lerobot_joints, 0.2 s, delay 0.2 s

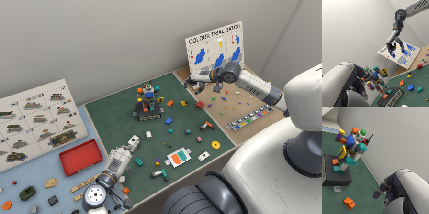R joints 26 42 -31 106 49 -54 1, 578 -187 176, 19 13 -97, 81 54 23, 28, tips 15 16 124, 16 74 125, 6 44 74, -10 40 66, -21 39 59. L joints -26 38 10 118 111 -46 -77, 396 215 177, 39 -54 -74, -43 60 -67, 72, tips 15 12 123, 15 -106 124, 6 -44 74, -10 -40 66, -21 -39 60. Torso joints 804. Base. Camera 40 340 960, 51 -34 -79, -50 -87 5
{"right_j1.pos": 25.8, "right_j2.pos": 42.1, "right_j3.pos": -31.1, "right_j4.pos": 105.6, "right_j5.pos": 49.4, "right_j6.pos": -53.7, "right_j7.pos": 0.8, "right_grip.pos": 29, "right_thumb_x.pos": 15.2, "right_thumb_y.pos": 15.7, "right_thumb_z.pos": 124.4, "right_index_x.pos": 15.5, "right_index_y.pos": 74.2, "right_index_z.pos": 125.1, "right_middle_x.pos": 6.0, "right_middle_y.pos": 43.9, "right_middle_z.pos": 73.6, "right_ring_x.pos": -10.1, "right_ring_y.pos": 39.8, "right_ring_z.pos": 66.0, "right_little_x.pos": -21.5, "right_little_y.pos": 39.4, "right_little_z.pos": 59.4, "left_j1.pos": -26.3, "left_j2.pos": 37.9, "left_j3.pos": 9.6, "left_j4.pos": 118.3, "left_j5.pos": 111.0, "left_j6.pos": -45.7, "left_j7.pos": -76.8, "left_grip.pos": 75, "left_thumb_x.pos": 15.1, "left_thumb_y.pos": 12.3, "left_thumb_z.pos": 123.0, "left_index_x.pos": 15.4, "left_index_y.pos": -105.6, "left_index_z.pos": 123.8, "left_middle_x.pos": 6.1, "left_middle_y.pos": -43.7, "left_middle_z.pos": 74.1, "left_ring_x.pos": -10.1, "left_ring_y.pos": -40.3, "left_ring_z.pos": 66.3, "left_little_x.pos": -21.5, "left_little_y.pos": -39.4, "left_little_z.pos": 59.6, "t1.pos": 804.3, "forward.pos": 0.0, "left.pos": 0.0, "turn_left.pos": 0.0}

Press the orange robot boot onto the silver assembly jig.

{"right_j1.pos": 33.2, "right_j2.pos": 25.9, "right_j3.pos": -37.3, "right_j4.pos": 86.1, "right_j5.pos": 32.0, "right_j6.pos": -58.6, "right_j7.pos": 10.5, "right_grip.pos": 32, "right_thumb_x.pos": 15.2, "right_thumb_y.pos": 14.6, "right_thumb_z.pos": 124.7, "right_index_x.pos": 15.2, "right_index_y.pos": 78.2, "right_index_z.pos": 125.4, "right_middle_x.pos": 6.0, "right_middle_y.pos": 43.9, "right_middle_z.pos": 74.8, "right_ring_x.pos": -10.1, "right_ring_y.pos": 40.3, "right_ring_z.pos": 66.3, "right_little_x.pos": -21.0, "right_little_y.pos": 39.4, "right_little_z.pos": 59.8, "left_j1.pos": -28.2, "left_j2.pos": 32.0, "left_j3.pos": 9.2, "left_j4.pos": 115.4, "left_j5.pos": 113.3, "left_j6.pos": -48.4, "left_j7.pos": -85.6, "left_grip.pos": 75, "left_thumb_x.pos": 15.0, "left_thumb_y.pos": 12.0, "left_thumb_z.pos": 123.1, "left_index_x.pos": 15.4, "left_index_y.pos": -105.7, "left_index_z.pos": 123.9, "left_middle_x.pos": 6.1, "left_middle_y.pos": -43.7, "left_middle_z.pos": 74.0, "left_ring_x.pos": -10.2, "left_ring_y.pos": -40.2, "left_ring_z.pos": 66.7, "left_little_x.pos": -21.1, "left_little_y.pos": -39.2, "left_little_z.pos": 60.2, "t1.pos": 804.4, "forward.pos": -0.1, "left.pos": 0.1, "turn_left.pos": 0.0}
